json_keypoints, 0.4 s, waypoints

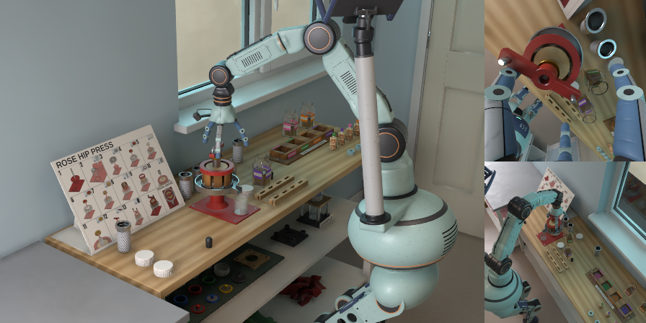R 481 167 210, 0 -1 -100, 44 -90 1, 142, tips 0 -80 147, 71 41 147, -71 41 147. Base. Camera -818 1816 1041, 55 -74 -39, -80 -60 1
{"arm": {"points": [480.7, 167.8, 329.8, 444.8, 239.2, 209.1, 516.6, 93.9, 210.5], "thumb": [0.0, -80.4, 146.7], "index": [71.3, 41.2, 147.1], "middle": [-71.3, 41.2, 146.9]}, "base": [0.0, 0.0, 0.000]}

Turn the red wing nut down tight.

{"arm": {"points": [546.5, 154.8, 328.8, 510.6, 226.8, 208.4, 582.3, 81.4, 209.2], "thumb": [0.0, -83.7, 146.2], "index": [71.2, 41.3, 147.1], "middle": [-71.2, 41.3, 147.0]}}
